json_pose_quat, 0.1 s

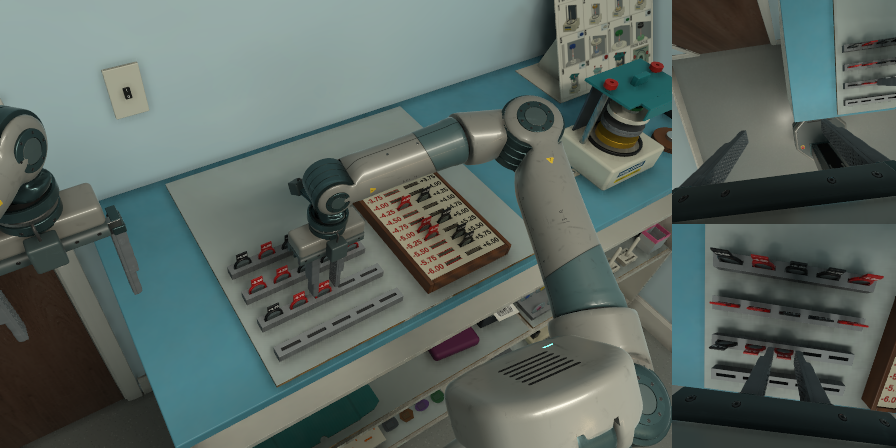R 538 -71 61, 0 0 -100, -1 -100 0, 36. L 501 319 327, 0 0 -100, 0 -100 0, 128. Base. Camera 21 271 917, 55 -38 -74, -52 -85 5
{"right": {"position": [0.538, -0.071, 0.061], "rotation": [0.000, -1.000, 0.005, 0.001], "gripper": 0.036}, "left": {"position": [0.501, 0.319, 0.327], "rotation": [0.000, 1.000, 0.001, -0.001], "gripper": 0.128}, "base": [0.000, 0.000, 0.000]}

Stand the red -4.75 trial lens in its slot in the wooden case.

{"right": {"position": [0.539, -0.071, 0.062], "gripper": 0.000}}
